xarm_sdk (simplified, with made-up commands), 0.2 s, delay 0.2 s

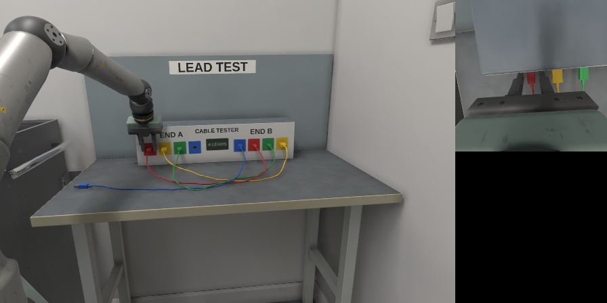R 655 397 76, 28 26 -92, 67 -74 0, 31. Camera 15 -432 334, 77 57 -27, 59 -81 -2
arm.set_servo_cartesian([655.1, 397.4, 76.2, -179.8, -22.7, 42.2])
arm.set_gripper_position(243)

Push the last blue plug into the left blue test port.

arm.set_servo_cartesian([639.9, 387.6, 97.6, -179.8, -22.8, 43.7])
